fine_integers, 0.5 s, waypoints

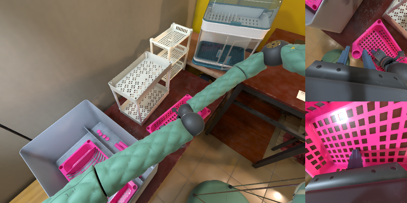R 613 74 15, -4 24 -97, 20 -95 -24, 0. L 523 192 233, 19 20 -96, 72 -69 0, 38. Base. Camera 350 377 904, 51 -27 -82, -51 -86 -3
61251,7396,1494,-28818,-2996,276,0,52259,19244,23254,-27648,-11744,-3902,3833,0,0,0

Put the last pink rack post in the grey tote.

61183,7308,76,-28861,-2998,277,0,52323,19286,23051,-27648,-11743,-3889,3833,-1,3,4
